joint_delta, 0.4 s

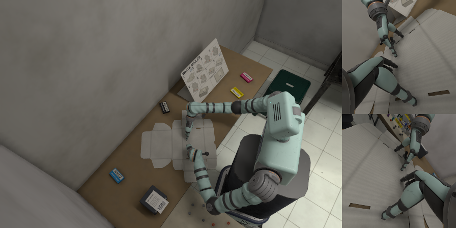R joints 40 16 -19 69 90 -97 -36, 507 -91 11, 0 0 -100, 4 100 0, 62, tips 13 -11 103, 13 91 103, 5 37 62. L joints 35 28 -46 99 53 -72 33, 456 39 12, 0 0 -100, -72 70 0, 61, tips 13 11 103, 13 -89 103, 5 -37 62. Torso joints 285. Base. Camera 260 633 1542, 24 -46 -86, -93 -36 -6

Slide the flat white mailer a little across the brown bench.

R500500501499500501498494t501505501i499497501m500500500 L499500500499499502498496t499499500i501506502m500500500 B500500500
